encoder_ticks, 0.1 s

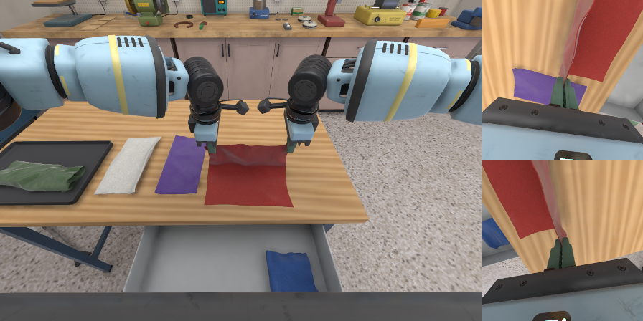R joints 124 29 -105 93 93 -78 -27, 549 -140 983, 13 -3 -99, 99 0 13, 2. L joints 128 18 -112 87 99 -73 -25, 551 83 978, 12 3 -99, -99 1 -12, 2. Torso joints 445. Base. Head 0 49. Camera 169 0 1356, 66 0 -75, 0 -100 0
3458,2374,848,3101,3102,1157,1745,2,3502,2257,773,3037,3176,1217,1761,2,445,0,0,2048,2047,2602

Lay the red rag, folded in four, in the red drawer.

3472,2396,820,3190,3047,1190,1822,0,3515,2278,753,3133,3111,1257,1849,0,446,0,0,2048,2048,2601
